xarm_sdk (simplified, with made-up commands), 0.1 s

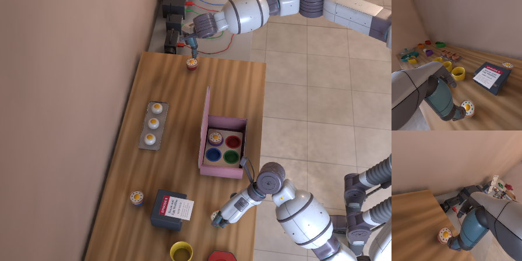R 899 -444 125, -1 0 -100, 48 -88 -1, 41, tips 22 16 154, 21 100 155, 9 54 93. L 690 331 126, 29 -17 -94, -52 -86 0, 41, tips 21 -16 153, 21 -100 155, 8 -54 93. Base. Camera 696 956 1582, 7 -55 -83, -99 -12 -1
right.set_servo_cartesian([899.1, -444.1, 124.7, -179.6, 0.4, 28.4])
right.set_gripper_position(295)
right.move_thumb(21.6, 15.5, 153.6)
right.move_index(21.1, 100.4, 154.6)
right.move_middle(8.8, 54.1, 92.9)
left.set_servo_cartesian([690.2, 330.9, 126.2, -179.8, -19.5, -31.1])
left.set_gripper_position(292)
left.move_thumb(21.4, -15.8, 153.0)
left.move_index(21.3, -99.7, 154.5)
left.move_middle(8.4, -54.2, 93.0)
base.move(0.0, 0.0, 0.0)

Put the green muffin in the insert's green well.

right.set_servo_cartesian([898.7, -444.2, 124.8, -179.6, 0.4, 28.4])
right.set_gripper_position(296)
right.move_thumb(22.2, 15.2, 153.6)
right.move_index(21.1, 100.7, 154.6)
right.move_middle(8.8, 54.2, 92.1)
left.set_servo_cartesian([691.4, 329.0, 120.3, -179.7, -19.5, -31.1])
left.set_gripper_position(312)
left.move_thumb(21.4, -12.8, 153.0)
left.move_index(21.3, -103.7, 154.5)
left.move_middle(8.4, -54.7, 92.8)
base.move(0.0, 0.1, 0.0)
